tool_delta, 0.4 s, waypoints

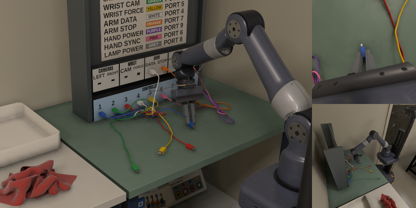R 144 768 1592, 14 94 -32, -92 0 -40, 11. Base. Camera 795, 1 40 91, 100 -2 0

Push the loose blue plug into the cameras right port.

R502499489500500500489 B500500500
